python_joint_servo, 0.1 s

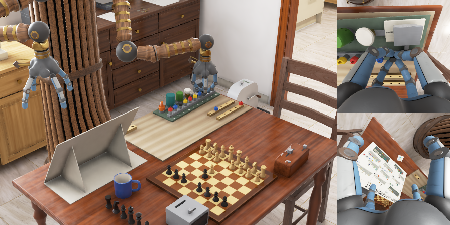R joints 96 78 -90 128 80 -97 -58, 450 -498 1089, 0 0 -100, 0 100 0, 195, tips 0 -110 179, 109 0 179, 0 109 179, -109 0 179. L joints -46 41 97 105 -41 -97 -105, 547 399 816, -1 0 -100, -69 72 0, 18, tips 0 15 175, 17 6 175, -4 -22 176, -18 0 176. Torso joints 446. Base. Camera 2087 -1455 2042, -61 62 -49, 72 70 -1
right.servo_j([1.670, 1.358, -1.577, 2.242, 1.399, -1.698, -1.009])
right.gripper.move(0.195)
right.move_thumb(0.000, -0.110, 0.179)
right.move_index(0.109, 0.000, 0.179)
right.move_middle(0.000, 0.109, 0.179)
right.move_ring(-0.109, 0.000, 0.179)
left.servo_j([-0.804, 0.712, 1.692, 1.831, -0.715, -1.698, -1.832])
left.gripper.move(0.018)
left.move_thumb(0.000, 0.015, 0.175)
left.move_index(0.017, 0.006, 0.175)
left.move_middle(-0.004, -0.022, 0.176)
left.move_ring(-0.018, 0.000, 0.176)
torso.move(0.446)
base.move(0.000, 0.000, 0.000)

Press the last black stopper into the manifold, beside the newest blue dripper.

right.servo_j([1.671, 1.358, -1.577, 2.242, 1.399, -1.698, -1.010])
left.servo_j([-0.796, 0.719, 1.669, 1.852, -0.729, -1.728, -1.839])
left.gripper.move(0.020)
left.move_thumb(0.000, 0.017, 0.174)
left.move_index(0.019, 0.006, 0.174)
left.move_middle(-0.003, -0.024, 0.175)
left.move_ring(-0.020, 0.000, 0.175)
